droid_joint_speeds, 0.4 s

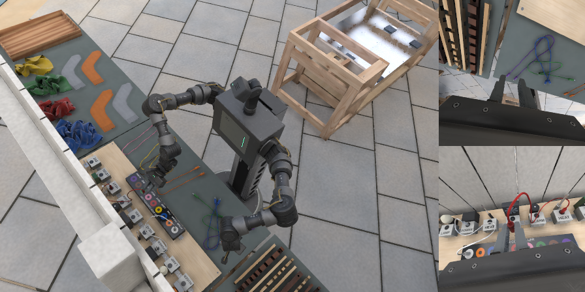R joints 109 7 -119 101 -60 -34 -5, 655 -67 230, 74 4 -68, 10 -99 5, 12. L joints 124 42 -139 91 -80 39 -45, 465 429 242, -33 -6 -94, 17 -98 0, 27. Torso joints 775. Base. Camera 923 640 1745, -41 -38 -83, -77 63 9

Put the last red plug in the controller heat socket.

[-0.56, -0.19, -0.27, 0.00, -0.10, -0.86, 0.54, 1.00, 0.00, 0.00, 0.00, 0.01, 0.00, 0.00, 0.01, 0.75, 0.000, 0.000, 0.000, 0.000]
